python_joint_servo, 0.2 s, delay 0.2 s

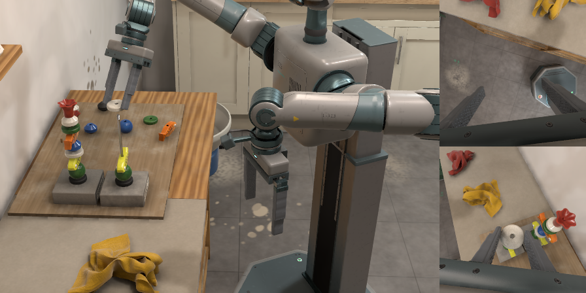R joints 126 36 -107 111 98 -59 39, 633 -77 1189, 43 31 -85, 60 -80 0, 52. L joints -10 115 21 114 117 -88 30, 444 478 1148, 0 0 -100, 0 -100 0, 128. Torso joints 704. Base. Camera 968 1493 2018, -33 -79 -52, -92 38 0
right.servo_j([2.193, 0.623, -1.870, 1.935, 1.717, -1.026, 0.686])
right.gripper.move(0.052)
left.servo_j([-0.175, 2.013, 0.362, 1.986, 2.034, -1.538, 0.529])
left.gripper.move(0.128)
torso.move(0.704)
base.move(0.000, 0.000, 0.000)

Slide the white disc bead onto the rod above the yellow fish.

right.servo_j([2.162, 0.626, -1.886, 1.967, 1.659, -0.999, 0.726])
right.gripper.move(0.042)
